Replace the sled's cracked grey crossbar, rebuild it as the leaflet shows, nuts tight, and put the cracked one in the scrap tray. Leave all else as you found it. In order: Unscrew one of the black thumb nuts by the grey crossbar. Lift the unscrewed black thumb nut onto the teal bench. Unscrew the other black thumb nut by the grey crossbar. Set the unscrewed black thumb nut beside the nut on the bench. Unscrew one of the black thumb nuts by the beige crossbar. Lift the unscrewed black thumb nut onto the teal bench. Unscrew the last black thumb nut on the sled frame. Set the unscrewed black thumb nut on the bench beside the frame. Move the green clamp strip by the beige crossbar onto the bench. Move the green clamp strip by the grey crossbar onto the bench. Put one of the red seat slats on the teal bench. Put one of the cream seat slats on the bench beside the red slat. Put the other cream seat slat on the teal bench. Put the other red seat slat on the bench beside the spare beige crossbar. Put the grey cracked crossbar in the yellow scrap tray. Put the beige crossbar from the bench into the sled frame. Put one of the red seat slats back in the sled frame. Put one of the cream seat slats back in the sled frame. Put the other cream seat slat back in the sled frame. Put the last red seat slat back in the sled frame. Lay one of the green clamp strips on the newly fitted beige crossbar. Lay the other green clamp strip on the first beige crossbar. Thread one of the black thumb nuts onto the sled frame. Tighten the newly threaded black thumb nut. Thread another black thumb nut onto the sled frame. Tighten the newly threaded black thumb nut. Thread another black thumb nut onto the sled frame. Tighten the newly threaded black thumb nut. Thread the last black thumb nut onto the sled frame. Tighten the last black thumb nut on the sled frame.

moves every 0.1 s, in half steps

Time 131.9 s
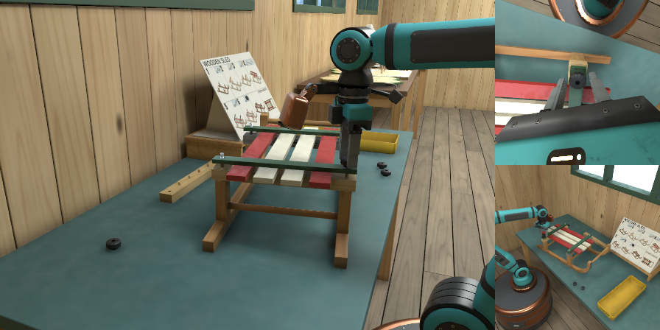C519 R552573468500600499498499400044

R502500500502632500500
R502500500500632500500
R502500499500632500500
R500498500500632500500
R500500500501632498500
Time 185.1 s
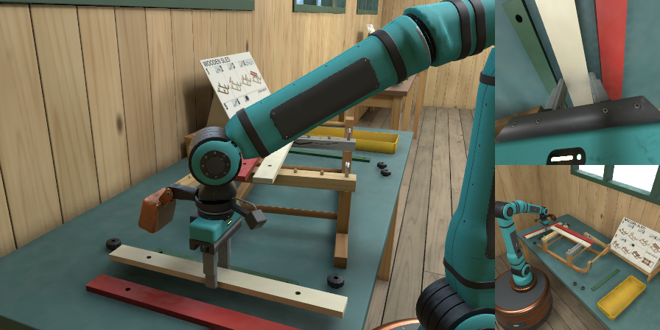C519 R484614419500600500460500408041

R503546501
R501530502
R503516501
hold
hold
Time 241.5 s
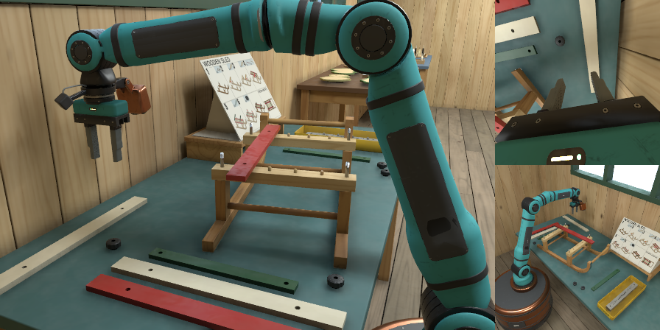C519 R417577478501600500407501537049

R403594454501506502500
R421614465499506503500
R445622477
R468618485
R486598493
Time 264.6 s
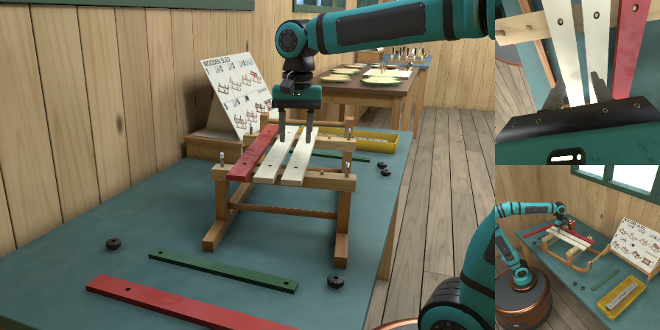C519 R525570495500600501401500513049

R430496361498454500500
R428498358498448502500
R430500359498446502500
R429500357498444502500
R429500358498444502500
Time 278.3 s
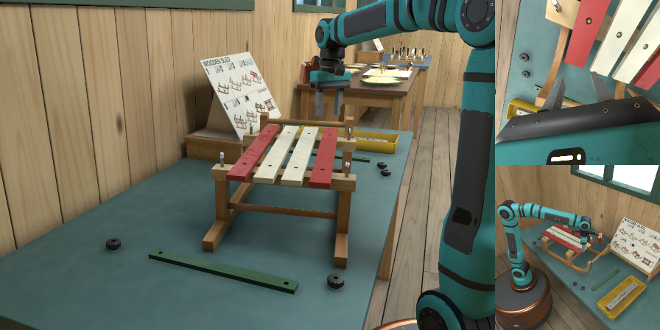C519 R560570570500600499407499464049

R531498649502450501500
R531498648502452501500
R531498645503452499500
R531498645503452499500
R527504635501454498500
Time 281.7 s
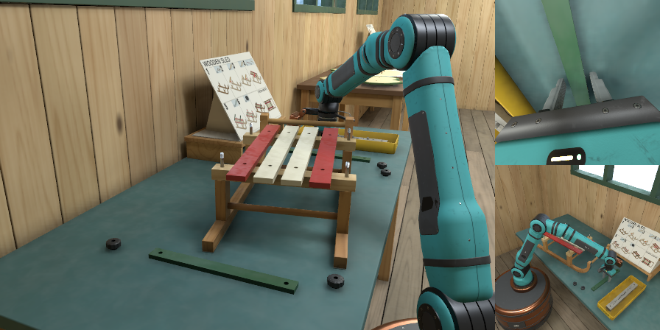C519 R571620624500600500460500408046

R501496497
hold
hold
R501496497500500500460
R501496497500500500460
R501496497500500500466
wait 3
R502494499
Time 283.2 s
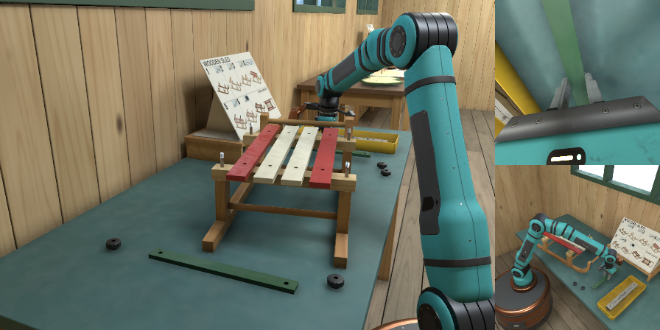C519 R571614624500600500460500408029

R499474498
R500484500
hold
hold
hold
R501482497
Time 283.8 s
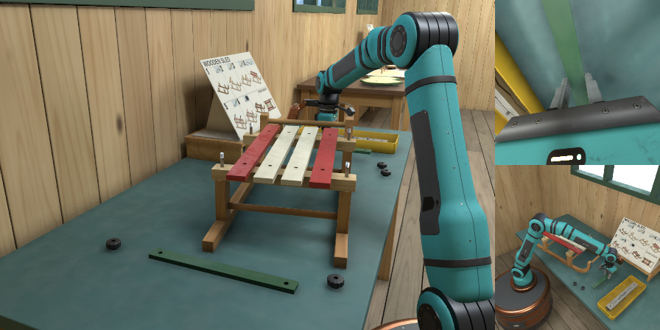C519 R571612624500600500460500408029

R500464496
R499432494
R500406489500498500500
R496380482500496500500
R492364471500494500500
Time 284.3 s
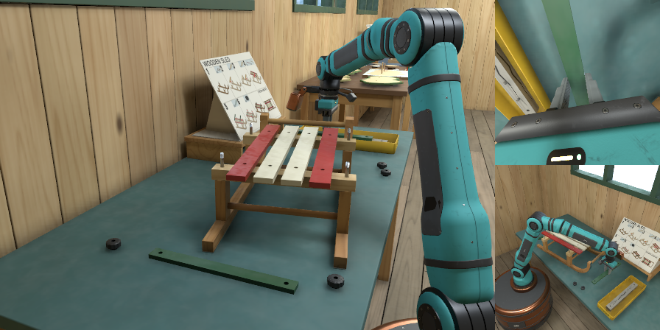C519 R570597623500600500461500408029

R487358453500494500500
R480364437500492500500
R474378413500492500500
R467396397498492501500
R461422378498492501500
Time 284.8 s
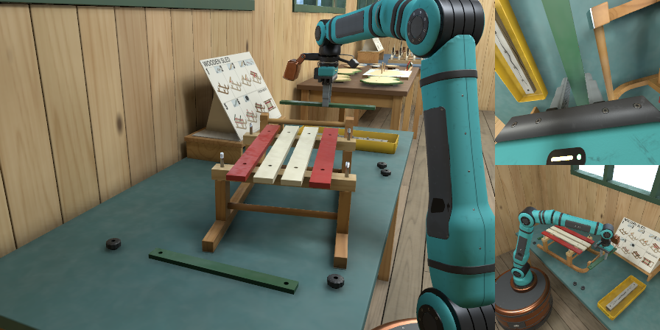C519 R565568608500600500467500406029

R459446366498492501500
R456468359500492500500
R455482355500492500500
R453494355498492501500
R453498355499492502500
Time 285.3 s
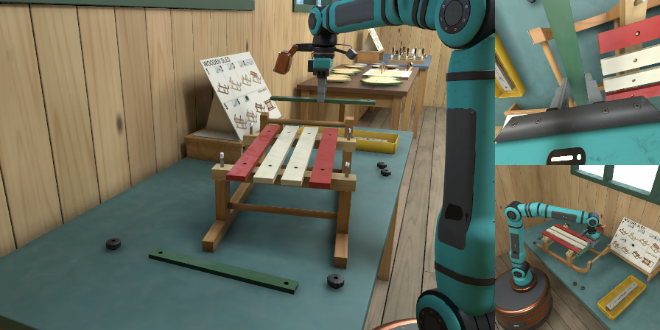C519 R555561577501600500473501404029

R454500357499494502500
R457504362
R464520385498498500500
R474536414
R485544450
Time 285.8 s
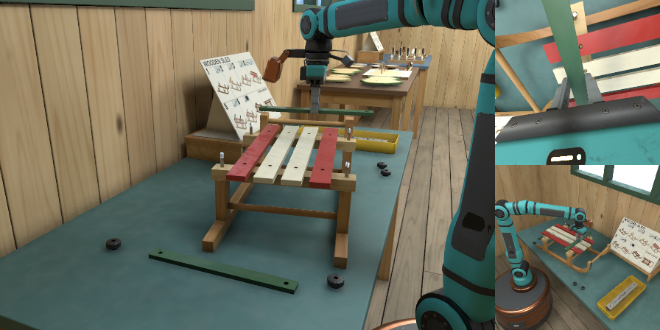C519 R546564549500600500476500403029

R494538475
R498522492
hold
hold
hold
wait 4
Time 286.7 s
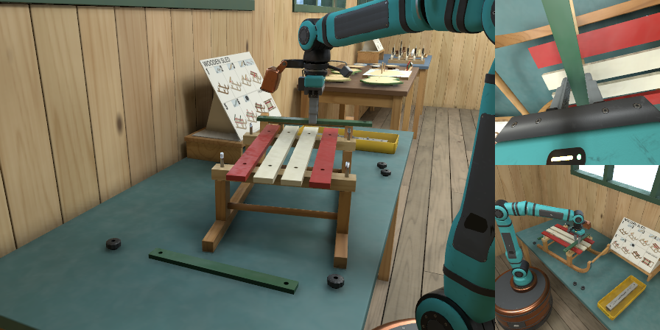C519 R545570546500600499476499403029

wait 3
R489498499
R476500502502498500500
R461502508
R455502509
R463502507
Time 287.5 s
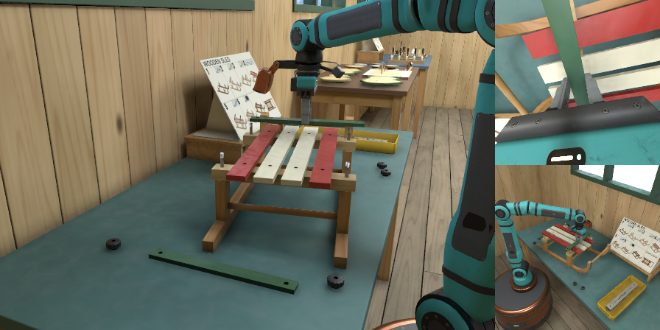C519 R539570548501600500477500403029

R474502504500500502500
R488508501
R496512499
R500514498
R501510498
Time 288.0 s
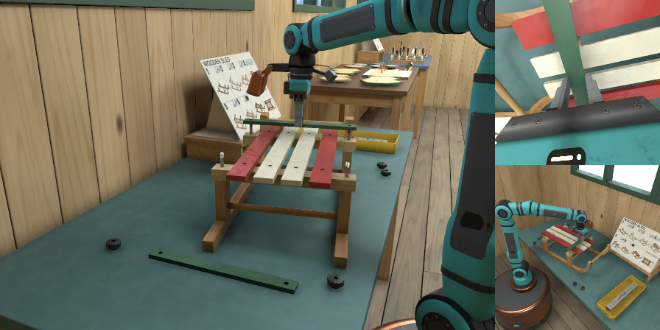C519 R535573549499600500477500403029

R501506498
hold
hold
hold
R501506498
R501514498
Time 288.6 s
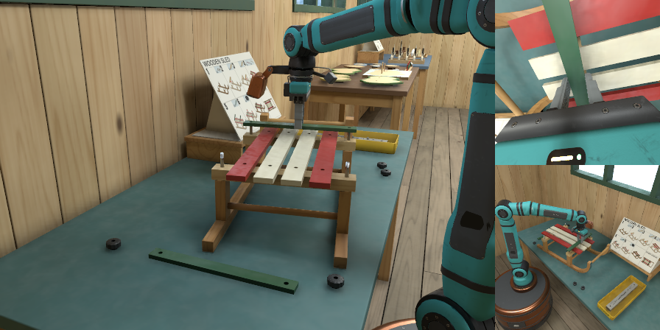C519 R535574549500600500477500403029

R501520498
R501518498
R501512498
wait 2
R501502498
R503494497
hold
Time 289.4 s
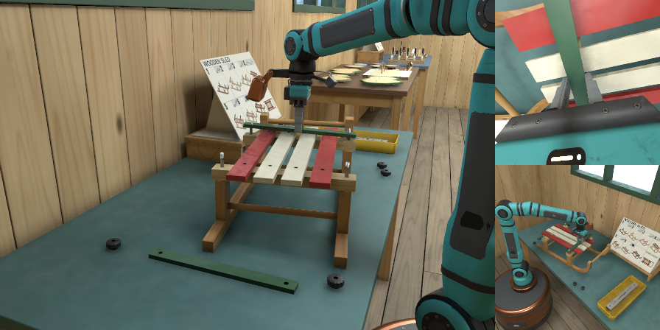C519 R535576549499600500477500403029

hold
R501502498
R501508498
R501510498
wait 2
R500500500
R500494500
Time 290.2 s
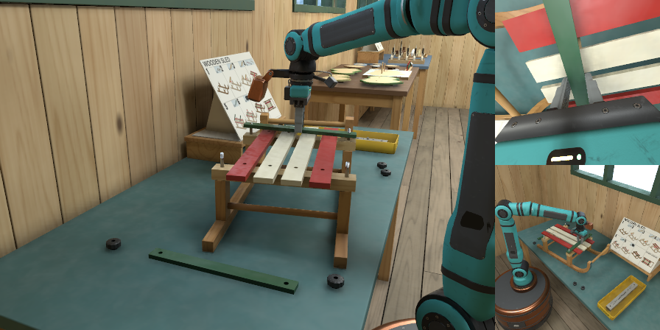C519 R536577549499600500477500403029

hold
hold
R501500498
R501508498
hold
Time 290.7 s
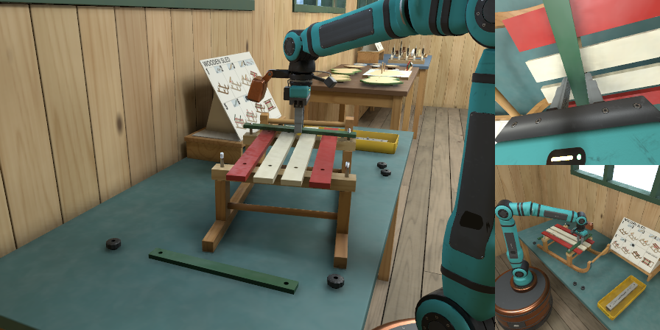C519 R535577549500600500477500403029

R500504498
hold
hold
R500500498500500502517
hold
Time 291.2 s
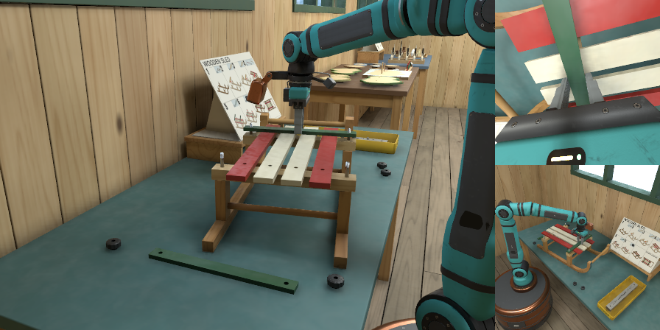C519 R535578549501600500477500403041

hold
hold
R501490498
R501476498
R498460490
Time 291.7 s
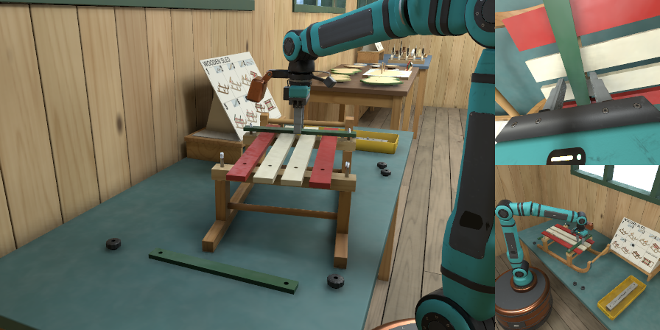C519 R535576549500600500477500403046

R492444475
R479446447500502500500
R463460414
R450478387500504500500
R440488369
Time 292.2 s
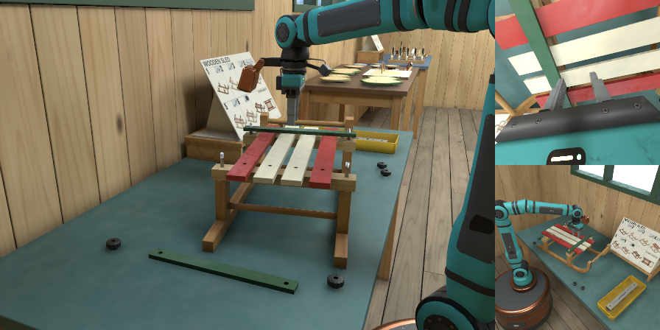C519 R528567533500600500475500403046

R438496361500504500500
R438498357499506502500
R437498357499506502500
R438498357499506502500
R436498358498506501500
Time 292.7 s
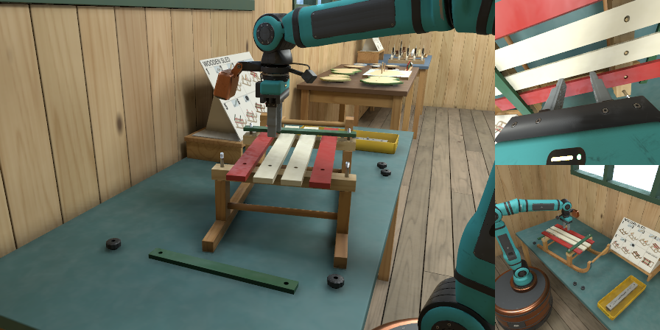C519 R515567504500600501472501404046

R437500358498508501500
R437498358
R438498358498506501500
R436498359498506501500
R435500359498508501500
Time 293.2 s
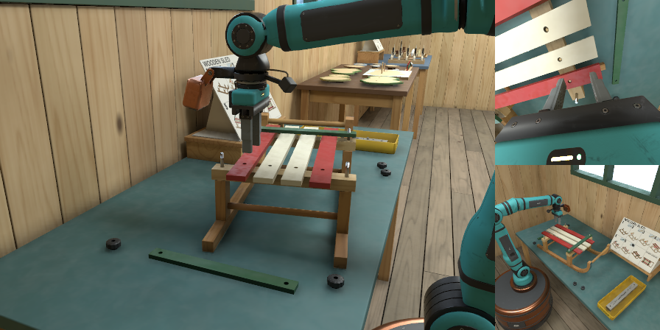C519 R499567470501600501466501406046

R438508361
R440522365497506503500
R445550377496506501500
R453582396498506501500
R464614422498506501500
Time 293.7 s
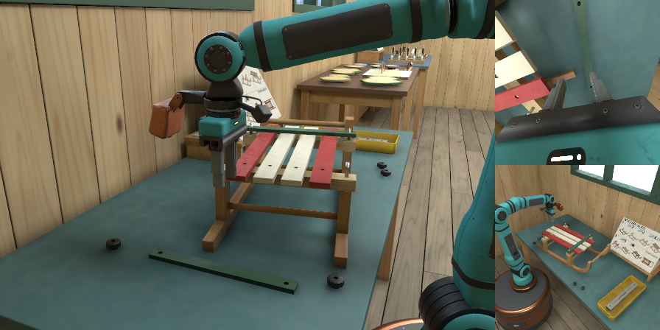C519 R486577442500600501462501408046

R476634447
R488638472498504501500
R497630488
R500604496
R502574499
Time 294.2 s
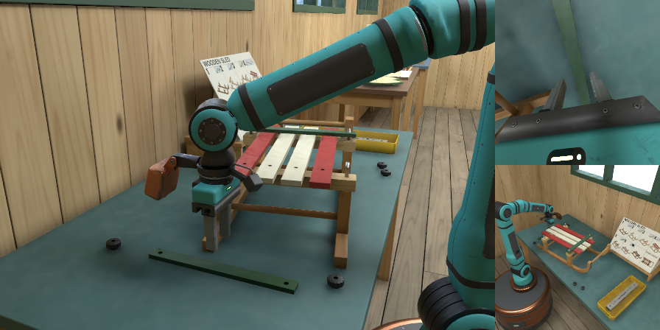C519 R484605437500600500460501408046

R502542499
R503520501
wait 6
R501498502
hold
hold
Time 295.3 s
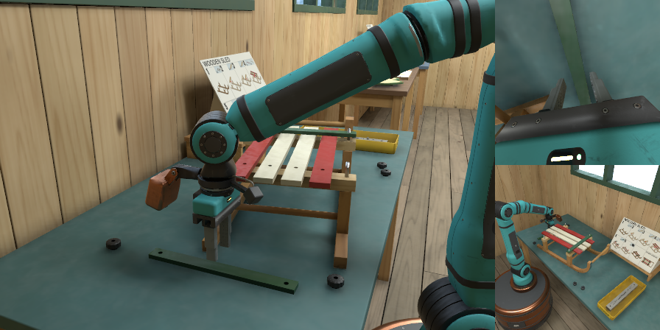C519 R484609437500600500460500408046

hold
R502508499
R504522498
R502536499
R503544501
R503540501
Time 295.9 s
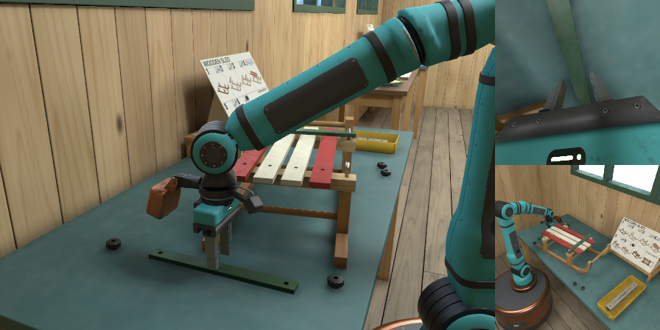C519 R484615437500600500460500408046

R503530501
R502516499
hold
hold
hold
